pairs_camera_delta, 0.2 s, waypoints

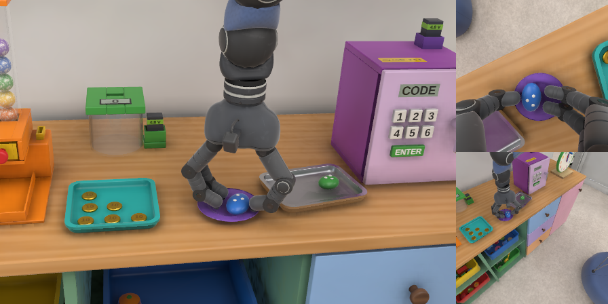R 14 82 897, -5 89 44, -95 -18 25, 39, tips 0 -31 158, 15 30 160, -15 30 160. Camera 1183, 5 -90 -44

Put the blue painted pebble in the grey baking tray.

position x=-1 y=+3 z=+1 rotation rx=-0.4 ry=+0.2 rz=+0.4 grip=-24 thumb thumb_x=+0 thumb_y=+13 thumb_z=+0 index index_x=+0 index_y=-12 index_z=+0 middle middle_x=+0 middle_y=-12 middle_z=-1
